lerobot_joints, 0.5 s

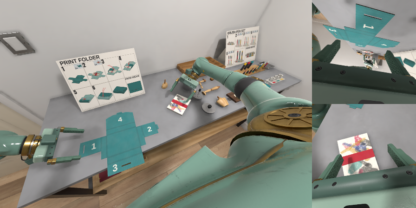R joints 53 60 -45 60 154 -118 100, 464 -419 69, -11 71 -69, 94 29 15, 110. L joints 64 50 -71 89 -81 78 -105, 466 151 75, -19 -77 -61, 97 -24 0, 110. Torso joints 298. Base. Camera 147 -42 530, 55 -35 -76, -54 -84 0
{"right_j1.pos": 52.6, "right_j2.pos": 60.1, "right_j3.pos": -45.4, "right_j4.pos": 59.7, "right_j5.pos": 154.1, "right_j6.pos": -117.9, "right_j7.pos": 100.1, "right_grip.pos": 100, "left_j1.pos": 63.5, "left_j2.pos": 49.6, "left_j3.pos": -70.5, "left_j4.pos": 89.0, "left_j5.pos": -81.4, "left_j6.pos": 78.0, "left_j7.pos": -104.7, "left_grip.pos": 100, "t1.pos": 298.2, "forward.pos": 0.0, "left.pos": 0.0, "turn_left.pos": 0.0}

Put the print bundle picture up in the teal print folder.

{"right_j1.pos": 56.9, "right_j2.pos": 55.8, "right_j3.pos": -52.3, "right_j4.pos": 53.9, "right_j5.pos": 157.9, "right_j6.pos": -131.2, "right_j7.pos": 105.0, "right_grip.pos": 100, "left_j1.pos": 63.5, "left_j2.pos": 49.6, "left_j3.pos": -70.5, "left_j4.pos": 89.1, "left_j5.pos": -81.4, "left_j6.pos": 78.0, "left_j7.pos": -104.6, "left_grip.pos": 100, "t1.pos": 298.2, "forward.pos": 0.1, "left.pos": -0.1, "turn_left.pos": 0.0}
